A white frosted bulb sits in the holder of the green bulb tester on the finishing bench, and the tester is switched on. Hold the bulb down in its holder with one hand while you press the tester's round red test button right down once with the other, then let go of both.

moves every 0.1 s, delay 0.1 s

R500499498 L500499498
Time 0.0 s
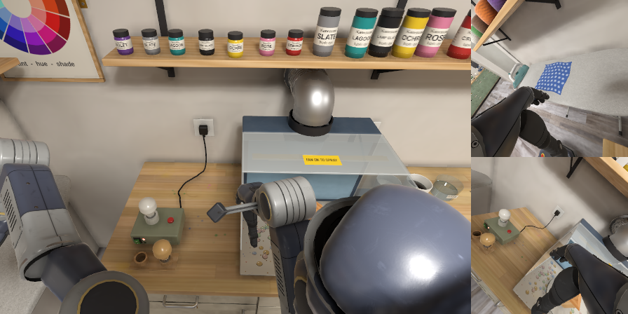C541 R505626339496600502476497597096t515488623i521606624m504606625r487607622l472604602e529639272 L387621312500600503573498568096t515512623i521394624m504394625r487393622l472396602e460585272

Rt507504501i500503499m500501500
Rt537527501i501509496m500509499r500504499
Rt558557487i503525486m500522495r499513495l497504497
Rt552583467i505531479m500539482r497528485l494509493
Rt512589453i505531475m500536479r495531480l490516486
Rt487564463i503517483l491516485
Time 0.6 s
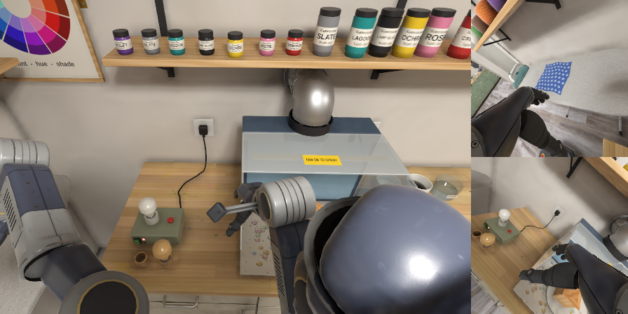C541 R505626339496600502476497597083t563523620i523621617m504622623r487615619l471605602e529639272 L387621312500600503573498568096t515512623i521394624m504394625r487393622l472396602e460584272

Ri501503496m500513492r498509492l494508492
Rt489510495i499496504r500503497l497503497
Rt494494506i493475519m499488504r500490508l499499500 L500501501
Rt492479512i491443526m500443500r502451520l502477512
Rt482465511i492423518m501417468r506410500l510437506
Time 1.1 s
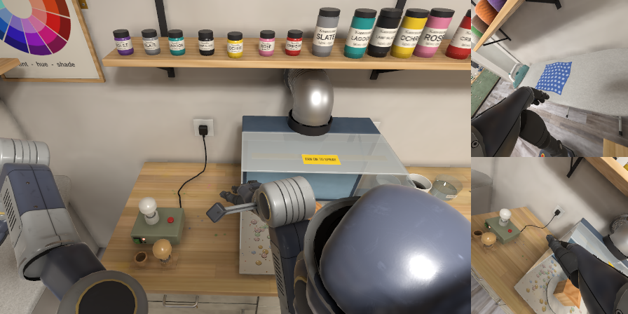C541 R505626339496600502476497597016t560600578i524632609m504628621r483641602l461618592e529639273 L387621313500600503573498568096t515512623i521394624m504394625r487393622l472396602e460584273

Rt471456500i497439506m502431454r507412462l515424477
Rt472463493m502468459r505447447l512447456
R501499497t481477494m501494483
Rt490489496i500497499m501498493l503499483 L500499498
Rt496496499i500497499m500499495r500500496l501500495
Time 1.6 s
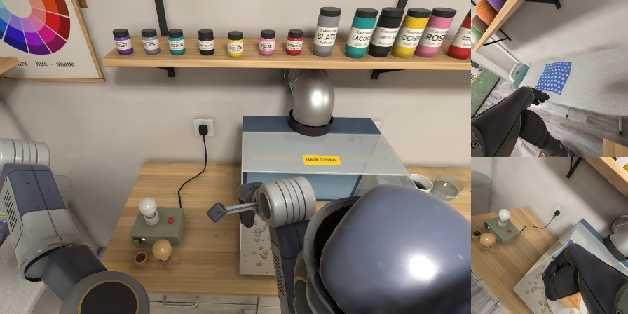C541 R505626339496600502476497597000t526549583i517555627m506544580r490540570l477539564e529638272 L387621312500600503573498569096t515512623i521394624m504394625r487393622l472396602e460585272

R497500500501499500500t497497498i500494498 L500500500501501503500
R492501501502498501500m500500498 L502501502501503507500
R489502502503497501500t499499499 L505503503501506511500
R486503504504496502500 L507504504502507514500
R484504505504496502500i500499500 L507504506503508516500
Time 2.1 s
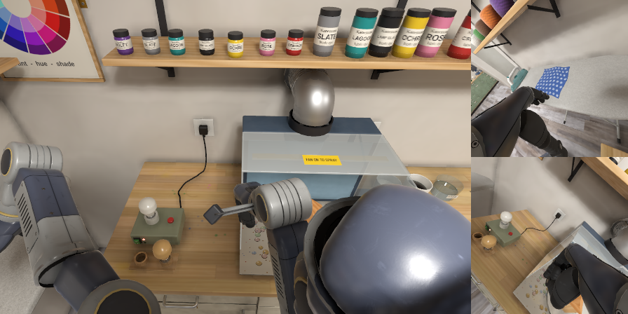C541 R502627340495600504474494596000t521544580i517548624m506544575r490540566l478539560e530638270 L388622313491599504576505565096t515512623i521394624m504394625r487393622l472396602e465589270

R484503505504496502500 L506505507502509516500
R484503505505496502500 L506506507502510515500
R484504506505496502500 L506505507502510515500
R485503506505496502500 L506505507502510515500
R486503506505496503500i500501500 L506505507503511514500
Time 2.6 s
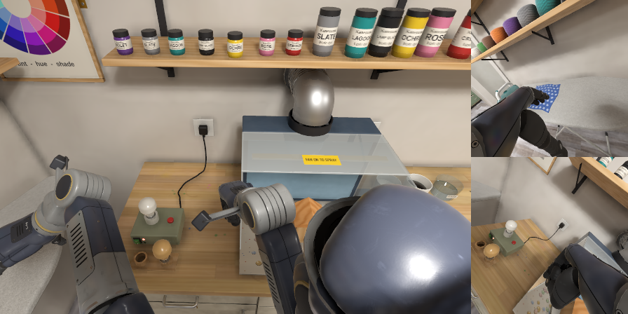C541 R493629345491599512467486593000t521544580i517547624m506544574r490540566l478539559e531638267 L390625318463592512582526551096t515512623i521394624m504394625r487393622l472396602e474602261

R486504506505496503500 L506505507503512514500
R486503506505496503500i500501500 L506505508502512514500
R486503507506496502500 L506505508501513513500
R486504508506496502500i500502501 L506505509501514512500
R486504507505497503500i500502501 L505505509502514512500
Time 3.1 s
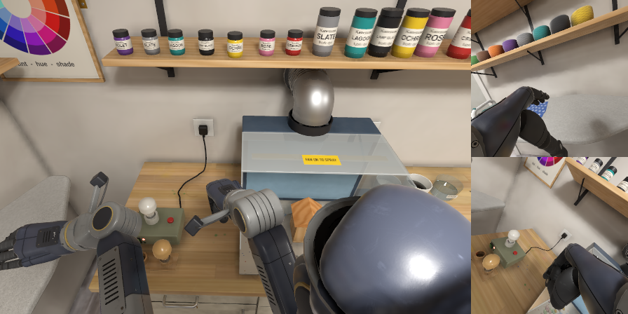C541 R485631349485597520460476588000t521544580i518546624m506544574r490540566l478539559e533638265 L393627324445579526582546533096t515512623i521394624m504394625r487393622l472396602e476616250

R486503507505497503500 L505505509502514511500
R487503508506496503500 L506504509501515510500
R487503508506496503500 L506504510500515510500
R487503508505497503500 L505503510500515510500
R487503508505497502500 L505503510500516509500
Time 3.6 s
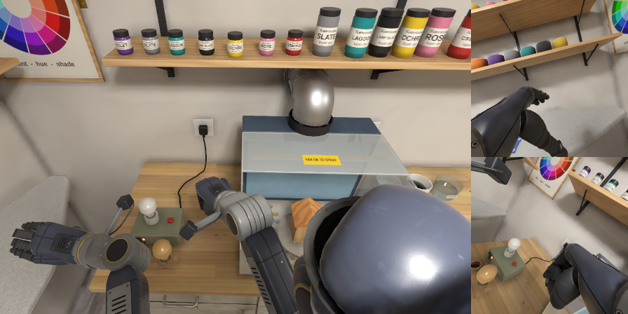C541 R477633355479594528456465583000t521544580i518548624m506544574r490540566l478539559e533638264 L396630331439567543577563511096t515512623i521394624m504394625r487393622l472396602e473625238

R488503509506496502500 L506503511500516508500
R487504509506496503500 L505503511499516508500
R488504509505497503500 L506502511499517507500
R487503509505497503500 L507502511499517507500
R487503509505497503500 L507501511498517507500
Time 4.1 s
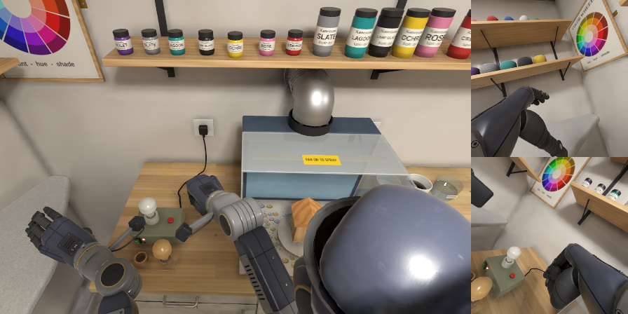C541 R470636361472589535452455576000t521544580i518548625m506544574r490540566l478539559e533638265 L399631339446558560566574488096t515512623i521394624m504394625r487393622l472396602e468631230

R487504509505497503500 L506500512497517506500
R487504509505497503500 L507500513498517505500
R487504510505497502500 L508500512497517505500
R487504510505497502500 L509500512497518505500
R486504510505497503500 L509499513497518505500
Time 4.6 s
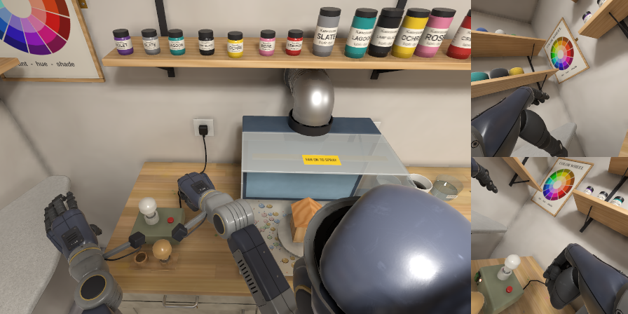C541 R462638367466585541450447569000t521544580i518548625m506544574r490540566l478539559e532638268 L403632347461557572549579464096t515512623i521394624m504394625r487393622l472396602e463633228

R486504510505497503500 L509499514496517505500e509491518
R486504510505497502500 L511497515496517504500e514487524
R487504510505497502500 L514498516496518503500e505488523
R487504510504497502500 L513499516495517503500e495489521
R485503511504498502500 L514497517495517504500e490489520
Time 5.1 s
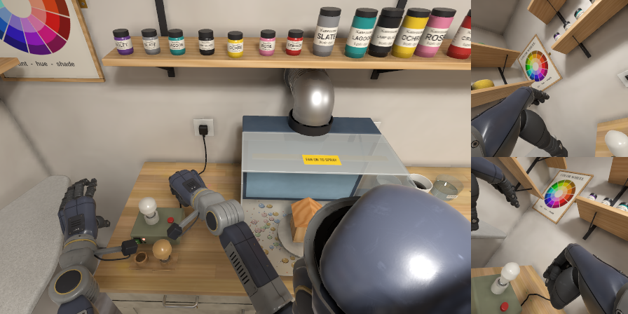C541 R454640373459579546449439560000t521544580i518548625m506544574r490540566l478539559e529639273 L410632356482560578527579445096t515512623i521394624m504394625r487393622l472396602e465628236

R484504510504498502500 L517497518496517504500e488488521
R486504508504497502500 L519497519496516504500
R488503508503498502500 L522496520497514503500
R491502506502499501500 L522496518498511502500
R493501504 L519496514499507502500
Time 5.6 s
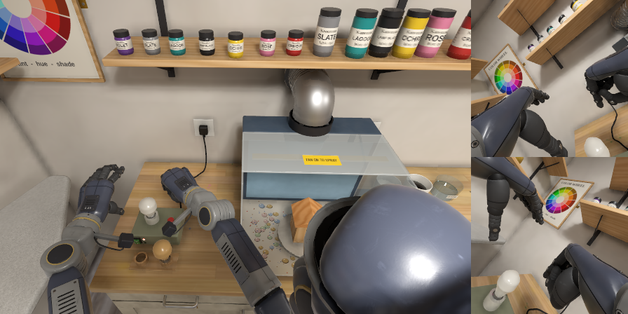C541 R446643380455574549449433554000t521544580i518548625m506544574r490540566l478539559e527638279 L421631367501566575503575434096t515512623i521394624m504394625r487393622l472396602e460622247

R495500502501499501500 L512497508500503501500
L505498502500501500500
R500499498
hold
hold
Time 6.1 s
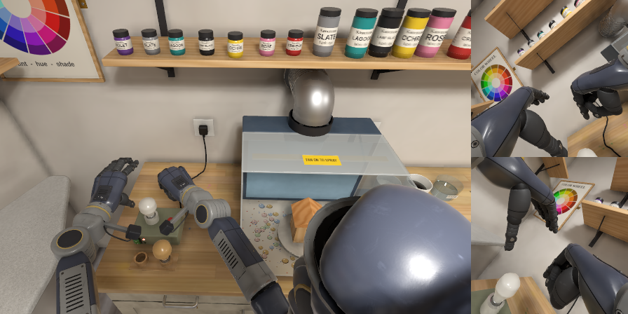C541 R443644381453573550449432552000t521544580i518548625m506544574r490540566l478539559e526638281 L426631372505567574497574433096t515512623i521394624m504394625r487393622l472396602e459620250

L500499498
hold
R500498498
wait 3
R500501498 L500501498
R500506498e500508501 L500506498e500506502
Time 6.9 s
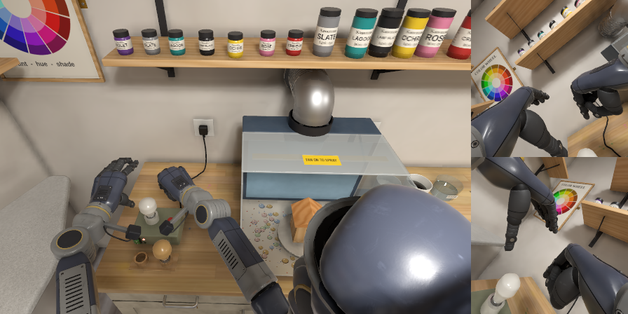C541 R443643381453573550449432552000t521544580i518548625m506544574r490540566l478539559e526638281 L426631372505567574497574433096t515512623i521394624m504394625r487393622l472396602e459620250

R501513498e499516501 L500513498e500514502
R501519499e499520501 L500519499e500519502
R500524499e500520501 L500523499e499520501
R500525499e500520501 L500524499e498520501
R500522499e500520501 L500521498e498520501
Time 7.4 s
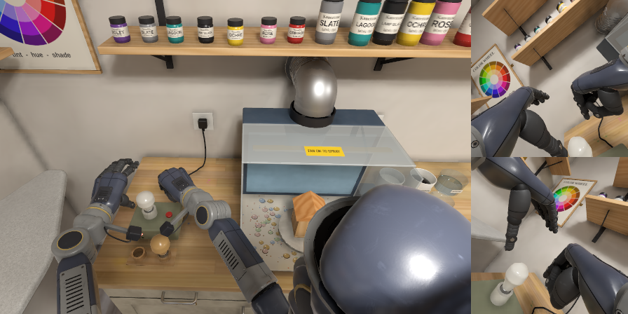C541 R444645381453573550449432552000t521544580i518548625m506544574r490540566l478539559e526637280 L426632372505567574497574433096t515512623i521394624m504394625r487393622l472396602e459618250

R500519498e499520501 L500519498e499519501
R500518498e499520501 L500519498e499519501
R500518498e500520502 L500518499e499519501
R500519499e500520502 L500519499e499519501
R500518499e499520502 L500518498e500519501
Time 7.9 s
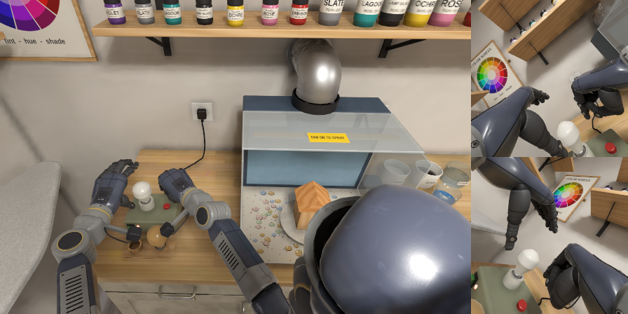C541 R444645381453573550449432552000t521544580i518548625m506544574r490540566l478539559e526637280 L426632372505567574497574433096t515512623i521394624m504394625r487393622l472396602e459618250

R500519499e499520501 L500519498e500519501
R500519499e499520501 L501519498e499519501
R500518498e499520501 L500517499e499519501
R500513498e499520502 L500513499e500519502
R500506499e499513502 L500506498e500512502
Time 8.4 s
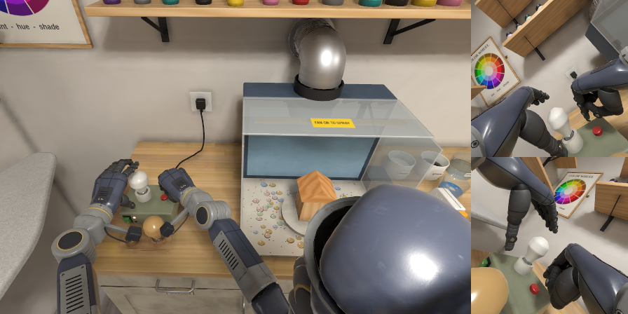C541 R443645381453573550449432552000t521544580i518548625m506544574r490540566l478539559e526638280 L426632372505567574497574433096t515512623i521394624m504394625r487393622l472396602e459620250

hold
hold
R500500498
hold
hold
L499504498
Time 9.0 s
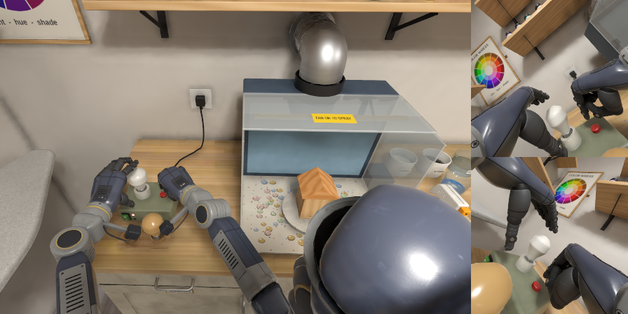C541 R443643381453573550449432552000t521544580i518548625m506544574r490540566l478539559e526638281 L426630372505567574497574433096t515512623i521394624m504394625r487393622l472396602e459619250

L497511497
L497515497
L499515498
L500514498
L500513498
